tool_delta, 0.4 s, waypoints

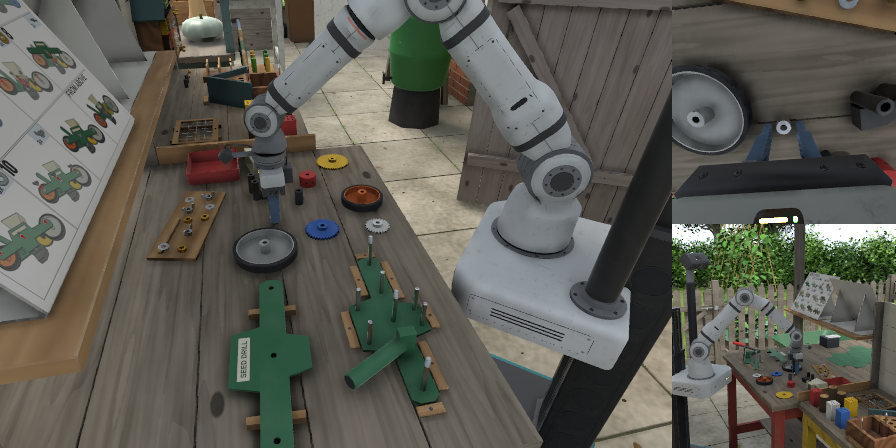R -136 542 823, 0 100 0, -21 0 98, 34. Base. Camera 568, 0 57 82, 100 0 0

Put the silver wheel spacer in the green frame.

R500500511500500500500 B500500500
